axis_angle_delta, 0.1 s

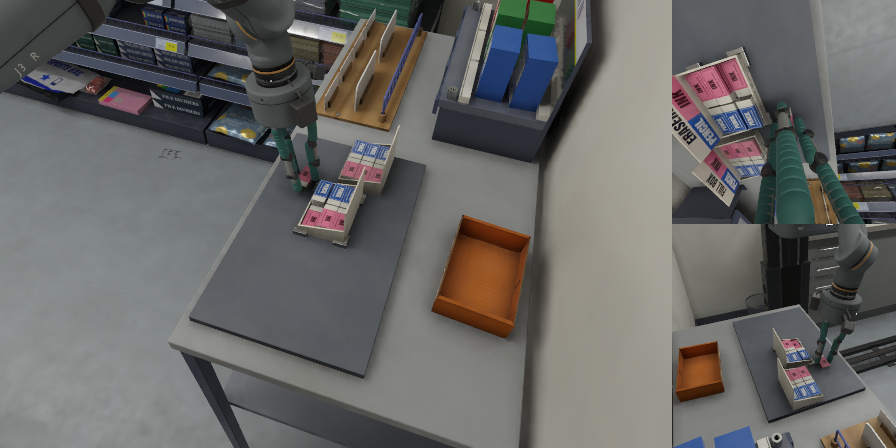R 669 -174 883, -2 -19 -98, -44 88 -16, 29. Camera 122 -396 1483, 60 17 -78, 31 -95 4

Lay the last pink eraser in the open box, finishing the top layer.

position: -0.1 -0.1 1.9; rotation: 0.09 0.19 0.98 3.6; gripper: 2.6
